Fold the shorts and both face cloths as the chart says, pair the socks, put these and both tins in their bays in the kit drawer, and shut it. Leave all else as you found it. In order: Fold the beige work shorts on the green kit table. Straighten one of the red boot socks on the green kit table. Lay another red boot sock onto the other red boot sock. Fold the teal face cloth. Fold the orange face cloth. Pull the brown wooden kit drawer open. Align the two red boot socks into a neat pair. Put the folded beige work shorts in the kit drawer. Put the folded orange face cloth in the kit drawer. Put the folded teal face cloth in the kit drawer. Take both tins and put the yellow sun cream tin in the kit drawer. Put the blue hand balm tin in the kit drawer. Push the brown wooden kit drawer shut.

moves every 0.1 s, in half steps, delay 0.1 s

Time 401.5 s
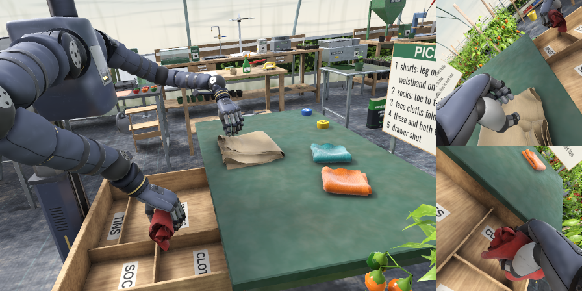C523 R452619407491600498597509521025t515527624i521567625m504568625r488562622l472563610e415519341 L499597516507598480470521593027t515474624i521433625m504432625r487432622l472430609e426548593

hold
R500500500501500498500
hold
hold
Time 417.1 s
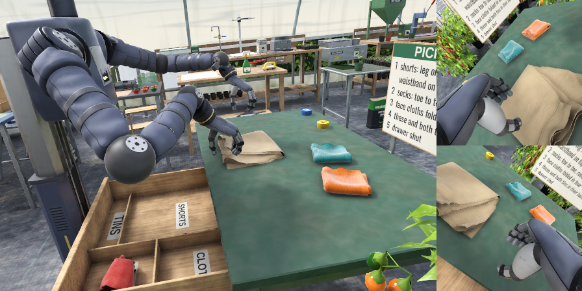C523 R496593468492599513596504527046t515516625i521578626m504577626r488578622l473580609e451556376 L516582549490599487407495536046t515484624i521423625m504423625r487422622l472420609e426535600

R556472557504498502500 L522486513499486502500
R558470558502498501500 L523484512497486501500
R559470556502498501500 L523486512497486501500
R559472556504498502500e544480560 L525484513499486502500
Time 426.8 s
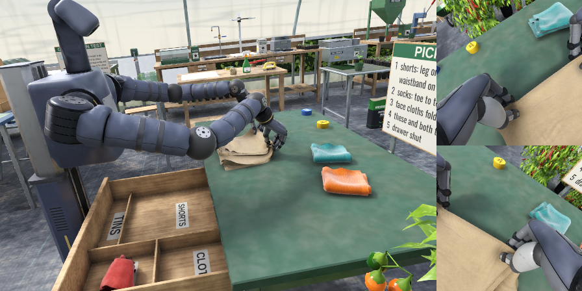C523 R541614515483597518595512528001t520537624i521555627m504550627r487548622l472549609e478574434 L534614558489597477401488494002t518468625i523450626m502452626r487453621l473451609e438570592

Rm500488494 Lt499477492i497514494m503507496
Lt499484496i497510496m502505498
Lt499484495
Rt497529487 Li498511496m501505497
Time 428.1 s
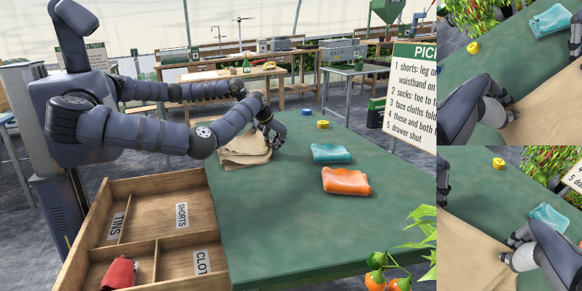C523 R541613515483597518595512528002t521536624i524554627m505551627r487548622l472549609e478573434 L534613558489597477401488494003t517469625i521451625m504452626r487453621l473451609e438569593

R500492500e500488500 L500490500e499484502
R498482499e501480498 L499482502e499480502
R498474499e501472498 L499474502e500474500
R500466500e500466500 L498466499e500468500
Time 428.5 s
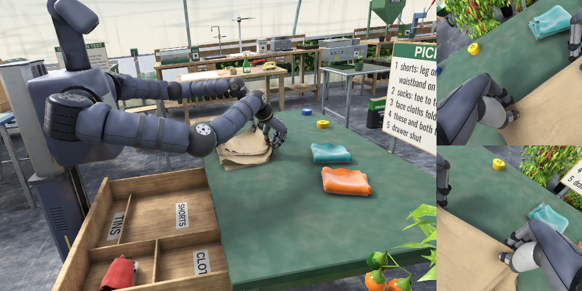C523 R541611515482597518595512528002t521536624i524554627m505551627r487548622l472549609e478571434 L534611558489597477401488494003t517469625i521451625m504452626r487453621l473451609e438566593

R501458498e500460500 L500458500e500460500
R500452500e500456500 L500452500e500456500
R500446500e502452501 L500446500e502452501
R500450500e502454501 L498450499t499481494i499510496m500506497e502454501
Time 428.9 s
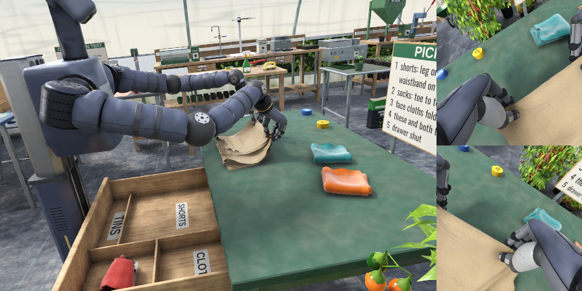C523 R541602515483597518595512528002t521536624i524554627m505551627r487548622l472549609e479562434 L534602558489597477401488494003t517470625i521451625m504452626r487453621l473451609e438558593

R499454497e500456500 L500454500t500478493i499512495e500456500
R499458497e500458500 L500458500t500476492m500507497e500458500
R500458500e500458500 L500458500t500475491i498513494m501507496e500458500
R500458500e500458500 L498458499t500474490e500460500
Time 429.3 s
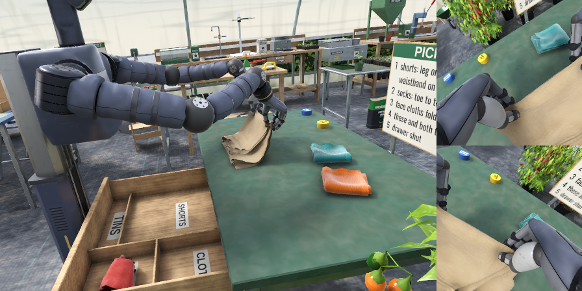C523 R541591515483597518595512528002t521536624i524554627m505551627r487548622l472549609e479552434 L534592558489597477401488494003t518470625i522452625m503452626r487453621l473451609e438548593

R500456500e500458500 L500454500t500472490i497513494m502507496e500458500
R498458499e500458500 L500458500t500471489i497514494m501508496e500458500
R498458499e500458500 L500458500t501468487i498516492m501508495e500458500
R499460497e500458500 L498460499t502467486m501508495e500458500
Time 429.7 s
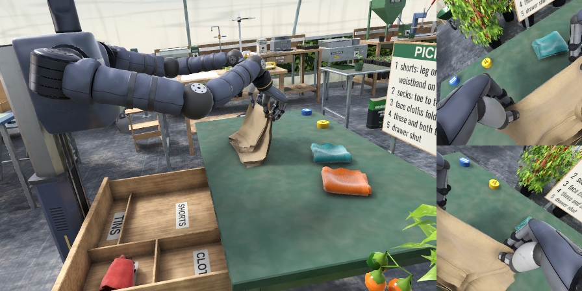C523 R541582515483597518595512528002t521536624i524554627m505551627r487548622l472549609e479543434 L534582558489597477401488494003t516470625i518452625m504453626r487453621l473451609e438539593

R501458498e500458500 L500456500e500456500
R500456500e500456500 L500454500i499518492e500456500
R500454500e500456500 L500452500t501469487m498509495e500456500
R498456499e500458500 L498458499e500458500
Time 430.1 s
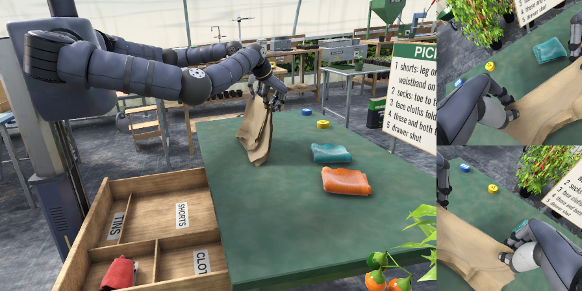C523 R541573515483597518595512528002t521536624i524554627m505551627r487548622l472549609e479534434 L534573558489597477401488494002t518468625i521450626m507452626r487453621l473451609e438529593

R498458499e500458500 L498458499t501468487e500458500
R498456499e500456500 L498456499e500458500
R501452498e500454500 L500452500e500454500
R501454498e500456500 L500454500e500454500
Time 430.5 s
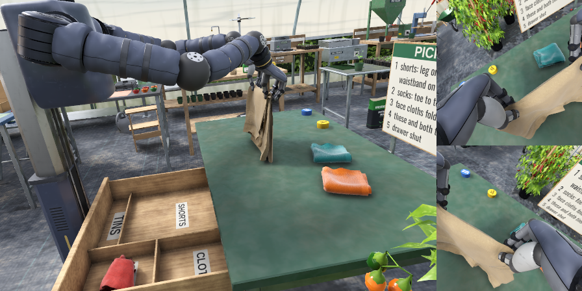C523 R541563515483597518595512528002t521536624i524554627m505551627r487548622l472549609e479524434 L534563558489597477401488494002t517469625i520451625m503453625r487453621l473451609e438520593

R498454499e500456500 L500454500e500456500
R498456499e500456500 L498456499e500456500
R498456499e500456500 L498456499e500456500
R498454499e500456500 L497454501e500456500
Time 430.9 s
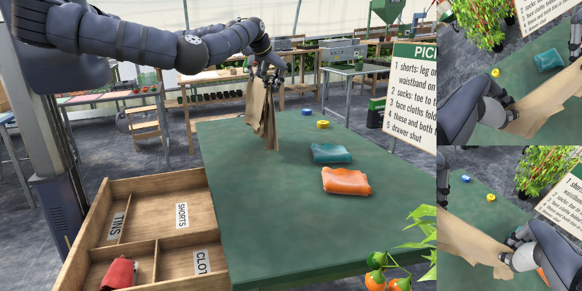C523 R541553515483597518595512528002t521536624i524554627m505551627r487548622l472549609e479514434 L534554558489597477401488494002t517469625i520451625m503453625r487453621l473451609e438510593

R500454500e502454501 L499454502e500456500
R500456500e502456501 L500456500e500458500
R498462499e500460500 L500460500e500460500
R499466497e498462499 L498466499e500460500
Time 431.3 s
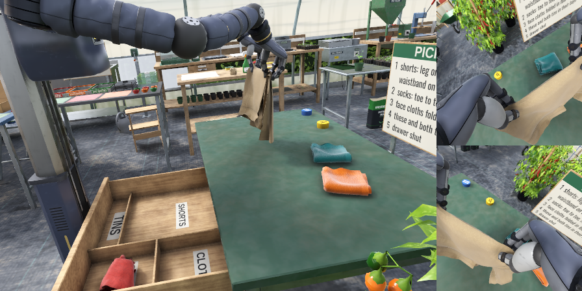C523 R541544515483597518595512528002t521536624i524554627m505551627r487548622l472549609e479505434 L534544558489597477401488494002t517469625i520451625m503453625r487453621l473451609e438500593

R499474497e497470501 L498474499e500468500
R500482500e499480502 L498484499e500480500
L500492500
R500496500
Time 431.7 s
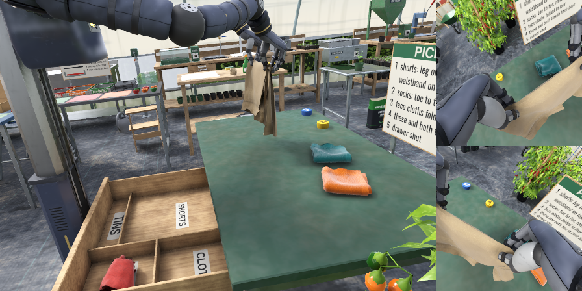C523 R541538515483597518595512528002t521536624i524554627m505551627r487548622l472549609e478498434 L534539558489597477401488494002t517469625i520451625m503453625r487453621l473451609e438494593

hold
hold
hold
hold
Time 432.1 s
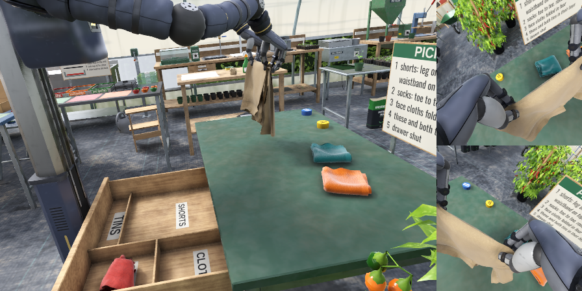C523 R541538515482597518595512528002t521536624i524554627m505551627r487548622l472549609e478498434 L534539558489597477401488494002t517469625i520451625m503453625r487453621l473451609e438494593

hold
hold
hold
hold
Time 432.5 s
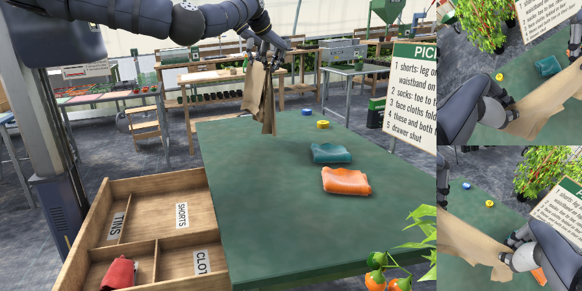C523 R541538515483597518595512528002t521536624i524554627m505551627r487548622l472549609e478498434 L534538558489597477401488494002t517469625i520451625m503453625r487453621l473451609e438494593

hold
hold
hold
hold
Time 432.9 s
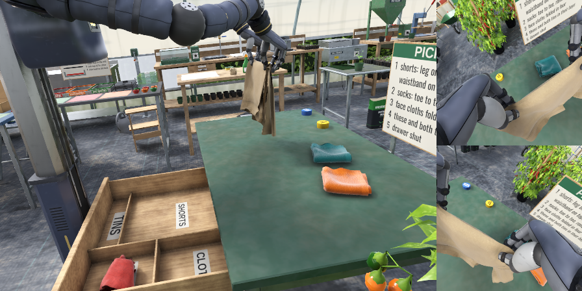C523 R541538515483597518595512528002t521536624i524554627m505551627r487548622l472549609e478498434 L534538558489597477401488494002t517469625i520451625m503453625r487453621l473451609e438494593

hold
hold
hold
hold
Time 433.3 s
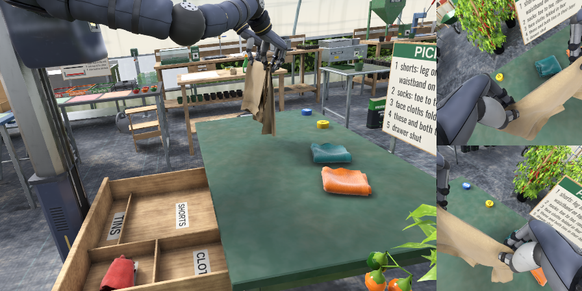C523 R541538515483597518595512528002t521536624i524554627m505551627r487548622l472549609e478498434 L534538558489597477401488494002t517469625i520451625m503453625r487453621l473451609e438494593

hold
hold
hold
hold
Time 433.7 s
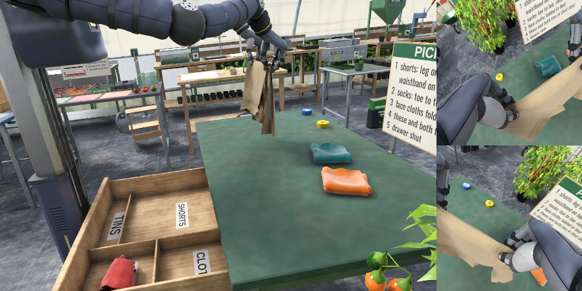C523 R541538515483597518595512528002t521536624i524554627m505551627r487548622l472549609e478498434 L534538558489597477401488494002t517469625i520451625m503453625r487453621l473451609e438494593

hold
hold
hold
R491502491 L490500493
R481504484 L479504485
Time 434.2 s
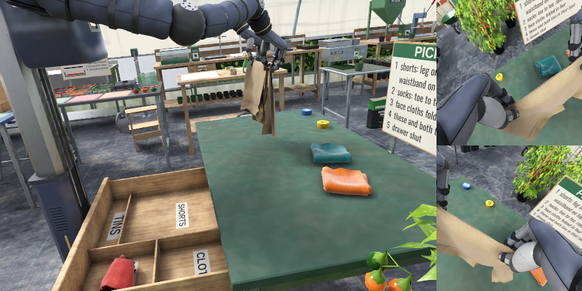C523 R541538515483597518595512528002t521536624i524554627m505551627r487548622l472549609e478498434 L534538558489597477401488494002t517469625i520451625m503453625r487453621l473451609e438494593

R469510473 L468510475
R458514468500502500500 L461512467
R452514462 L454514462
R451516460502500501500 L451516460501500498500
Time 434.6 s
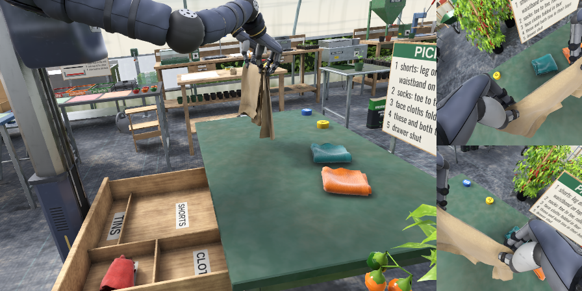C523 R535541510483597518596512527002t521536624i524554627m505551627r487548622l472549609e478503426 L528541553490597477401488494002t517469625i520451625m503453625r487453621l473451609e435495595

R451518460502500501500 L449516459
R449516459 L449516459
R449516459500500500500 L452516458502502501500
R451516460e481516444 L452516458
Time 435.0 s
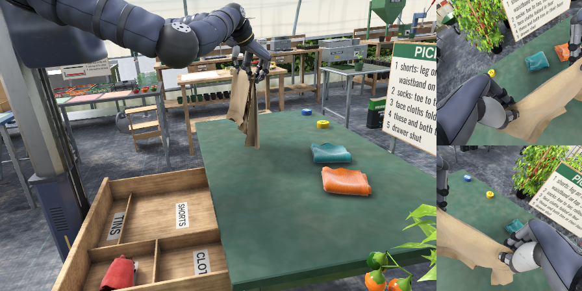C523 R524544501483597519596511526002t521536624i524554627m505551627r487548622l472549609e474509413 L517544544491597477401489494002t517469625i520451625m503453625r487453621l473451609e429498598

R451516460502500501500e480512445 L449514459500500500500
R449516459502502501500 L449516459500500500500
R449514459 L450514457
R449514459 L450514457e493508501
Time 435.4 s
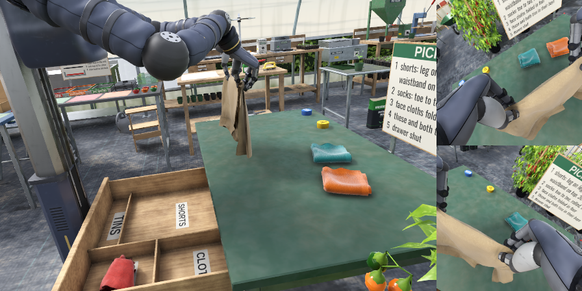C523 R513548492484597521596510526002t521536624i524554627m505551627r487548622l472549609e469513401 L506548535491597478401489495002t517469625i520451625m503453625r487453621l473451609e426501599

R450514457 L450514457
R452514453 L451514455
R452512453 L450512453
R450512453 L450510453
